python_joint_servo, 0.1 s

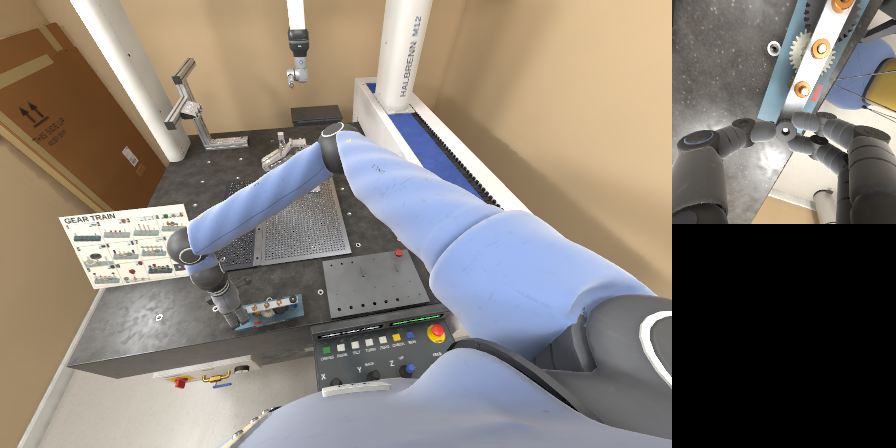R joints 81 -2 -110 101 -72 -14 -1, 525 208 66, 1 0 -100, -97 -25 -1, 14, tips 0 -20 158, 15 18 159, -15 15 158. Torso joints 922. Base. Camera 134 -23 873, 63 -19 -75, -28 -96 0
arm.servo_j([1.406, -0.029, -1.928, 1.771, -1.258, -0.243, -0.026])
arm.gripper.move(0.014)
arm.move_thumb(0.000, -0.020, 0.158)
arm.move_index(0.015, 0.018, 0.159)
arm.move_middle(-0.015, 0.015, 0.158)
torso.move(0.922)
base.move(0.000, 0.000, 0.000)

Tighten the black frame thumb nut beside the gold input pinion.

arm.servo_j([1.365, -0.014, -1.880, 1.767, -1.313, -0.272, 0.399])
arm.gripper.move(0.000)
arm.move_thumb(0.000, -0.014, 0.155)
arm.move_index(0.015, 0.014, 0.158)
arm.move_middle(-0.015, 0.013, 0.158)
